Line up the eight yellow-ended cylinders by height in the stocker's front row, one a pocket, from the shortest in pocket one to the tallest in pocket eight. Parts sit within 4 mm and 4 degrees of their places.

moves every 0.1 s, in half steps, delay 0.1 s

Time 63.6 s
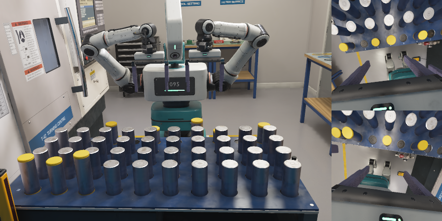C519 R482593586500600500400500507128e412542611 L540591568500600500400500507128e604539604

hold
R500496500 L500494500
R500482500e500482500 L500482500e500482500
R500466500e500464500 L500466500e500464500
R500454500e500456500 L500454500e500456500
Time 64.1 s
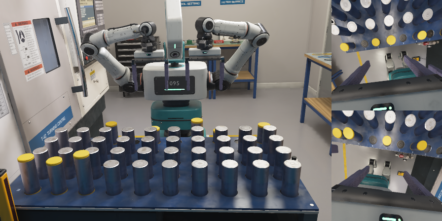C519 R482589586500600500400500507128e412538611 L540586568500600500400500507128e604535604

R500450500e502456501 L500450500e498458499
R500452500e502458501 L500454500e498458499
R500458500e500458500 L500458500e500458500
R500460500e500458500 L500458500e500458500
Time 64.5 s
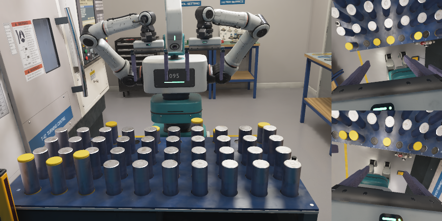C519 R482579586500600500400500507128e413529611 L540576568500600500400500507128e604526604

R500458500e500458500 L500458500e500458500
R500464500e498460499 L500466500e502460501
R500478500e496468499 L500478500e503466499
hold
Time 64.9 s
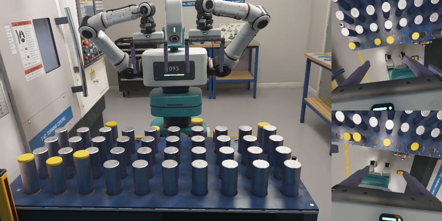C519 R482571586500600500400500507128e412520611 L540569568500600500400500507128e604517604

R500500500 L500500500
hold
hold
hold
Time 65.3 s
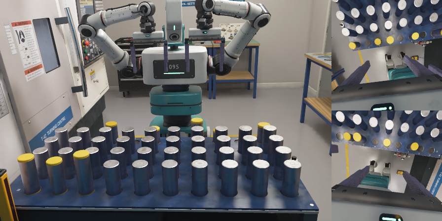C519 R482571586500600500400500507128e412520611 L540569568500600500400500507128e604517604

R484508497500500500460 L517510493498500499460
R465518492500500500460 L539520486496500501460
R445528488500500500460 L559532475496500501460
R433536486 L573540470496500501460e558536511
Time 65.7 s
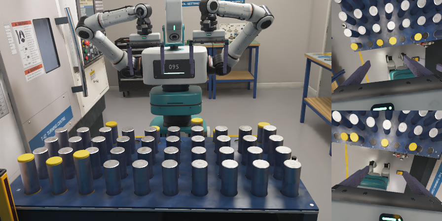C519 R475575585500600500400500507126e406524612 L547573565499600498400500507102e611521605

R422542482500500500460 L583546467494500500468e562542517
R415542482500500500465 L587546466492500499500e563548519
R415544484 L589548467492500499500e561552519
R415544482 L587548466492500499500
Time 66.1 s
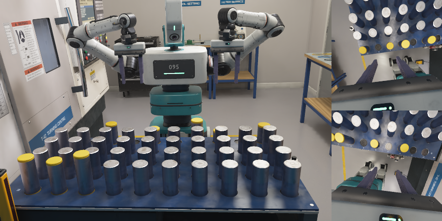C519 R457585581501600500400501507069e392536616 L566583558499600492400499507070e625532609

R415544482 L587550466492500499500e557570513
R417542483 L587552466492500499500
R427538484 L585556465494500500500
R441532487e477530524 L582560469494500498500
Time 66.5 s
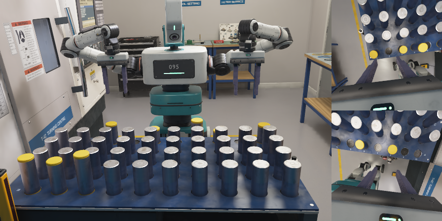C519 R439594577501600500400501507069e383548623 L585595550498599487400499507070e636547612

R457522490 L573564472492498497500
R472512495 L559564475
R488506498 L539566486496500499500e519550513
R496502499 L520564492
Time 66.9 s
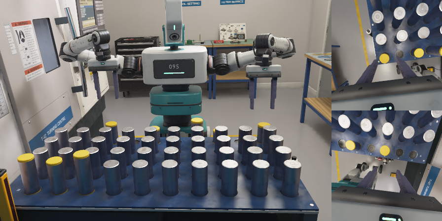C519 R433597576501600500400501507069e380551626 L598609545498599483400499507070e642559616

L508550496498500499500
L503534499
L500518500
hold
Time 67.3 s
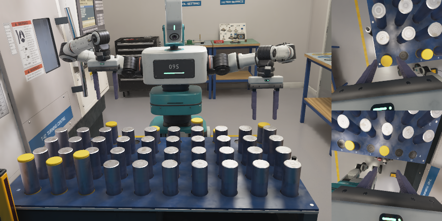C519 R432597575501600500400501507069e380551626 L599618545499598483400500507070e643562617

hold
hold
L500526500
L500554500
L502574501
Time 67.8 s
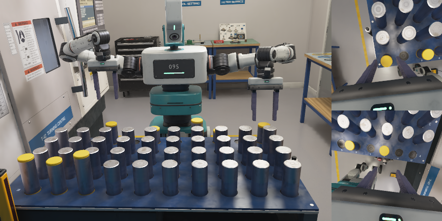C519 R432597576501600500400501507069e380551626 L599622545499598483400500507070e643564617

L500580500
L500568500e504524501
L500548500500500500465e503524499
L500526500
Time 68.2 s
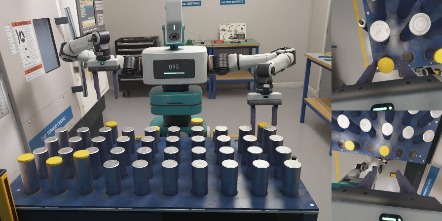C519 R433597575501600500400501507069e380551626 L599637545499599483400500507070e644569617

L500512500
hold
hold
hold
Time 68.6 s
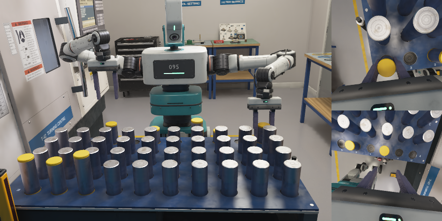C519 R433597575501600500400501507069e380551626 L599639545499599483400500507050e644570617

hold
L499480502
L497458501
L484432499
L466420501
L440420503
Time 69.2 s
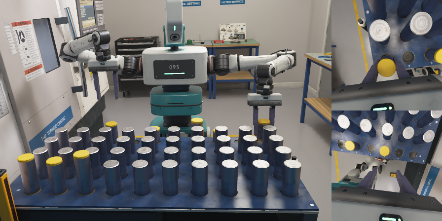C519 R433597575500600500400500507069e380551626 L598631545499599483400500507050e643567616

L420436505e476454458
L415460507e471454454
L424482506e474466459
L450510504e484484473
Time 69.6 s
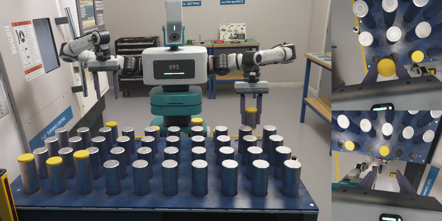C519 R433597575500600500400500507069e380551626 L581621546499599483400500507050e637558606

L474530502e496500488
L491532501e500510494
L497524501e503508499
L499508502e503502503
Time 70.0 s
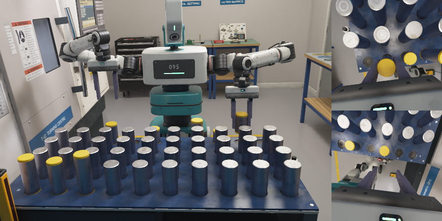C519 R433597575500600500400500507069e380551626 L576628546499599483400500507050e636559604

Le501500503
L500490500
hold
L499496502
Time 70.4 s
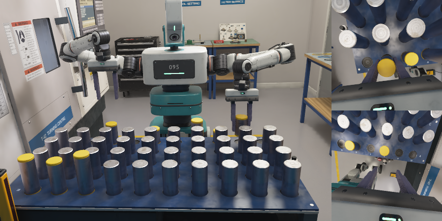C519 R433597575500600500400500507069e380551626 L576630546499599483400500507050e636560604

L499510502
L502526501
L502530501
L501524503
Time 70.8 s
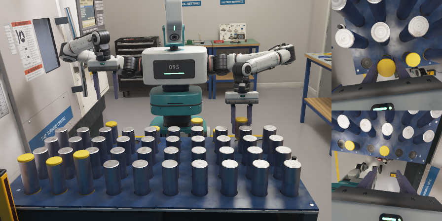C519 R433597575500600500400500507069e380551626 L576635546499599483400500507050e637562603

L499514502
L499506502
L497498501
hold
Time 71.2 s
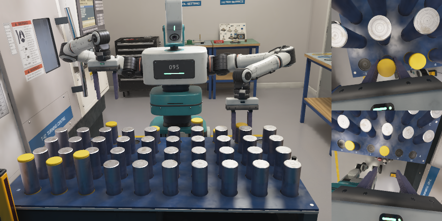C519 R433597575500600500400500507069e380551626 L577639546499599483400500507050e637563603

hold
L499500502500500500520
L500498500
hold
hold
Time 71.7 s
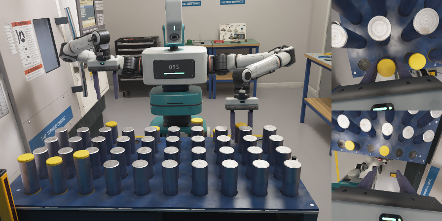C519 R433597575501600500400501507069e380551626 L576639546499598483400500507070e637563603

hold
L501498503
L499478502e501488504
L499454502e501478509
L500428500
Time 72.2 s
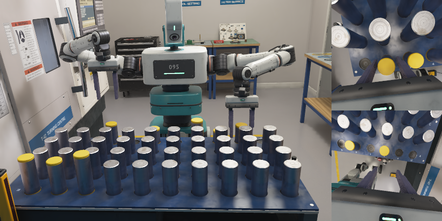C519 R433597575501600500400501507069e380551626 L576634546499598483400500507070e637560604

L498410499500500500500
L492400499
L487400502
L476416502
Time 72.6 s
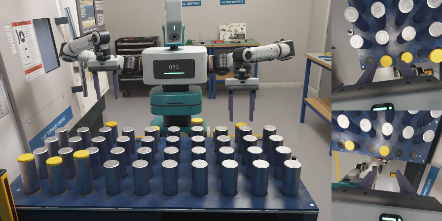C519 R433597575500600500400501507069e380551626 L575613546498598482400500507070e635554604

L465440503e474460483
L453476503e472464478
L442506504e468474470
L433536505e464484463
